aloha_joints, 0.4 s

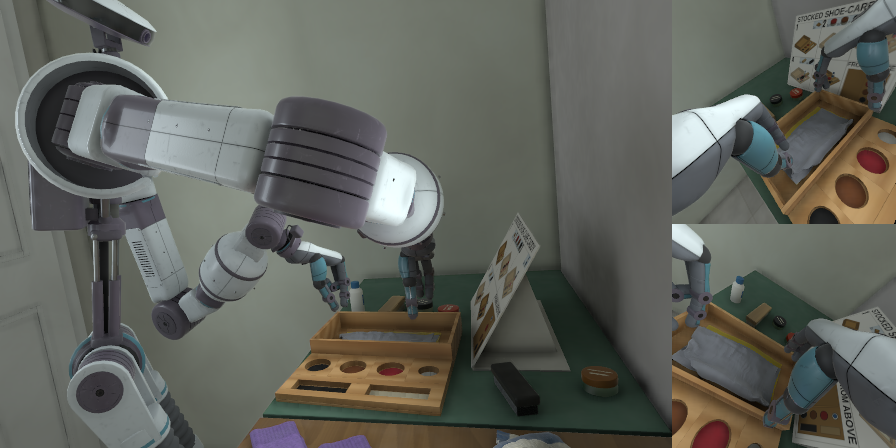R joints 73 64 -87 114 69 -39 7, 576 -201 133, -2 3 -100, 68 74 1, 107, tips 22 -7 153, 29 125 155, 5 115 154. L joints 14 9 -48 131 -22 -102 69, 433 -71 131, 10 -24 -97, -92 -39 0, 0, tips 22 -44 153, 25 -72 155, 8 -54 93. Torso joints 560. Base. Camera 72 -1059 475, 36 92 -15, 92 -38 -13
[0.250, 0.157, -0.844, 2.289, -0.381, -1.784, 1.199, 0.00, 0.022, -0.044, 0.153, 0.025, -0.072, 0.155, 0.008, -0.054, 0.093, 1.277, 1.112, -1.519, 1.995, 1.196, -0.684, 0.124, 0.90, 0.022, -0.007, 0.153, 0.029, 0.125, 0.155, 0.005, 0.115, 0.154, 0.560, 0.000, 0.000, 0.000]

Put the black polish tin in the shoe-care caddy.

[0.250, 0.157, -0.844, 2.290, -0.381, -1.784, 1.199, 0.00, 0.022, -0.044, 0.154, 0.025, -0.072, 0.155, 0.008, -0.054, 0.093, 1.276, 1.112, -1.519, 1.995, 1.196, -0.684, 0.125, 1.00, 0.021, -0.011, 0.153, 0.030, 0.128, 0.154, 0.006, 0.126, 0.154, 0.560, 0.000, 0.000, 0.000]
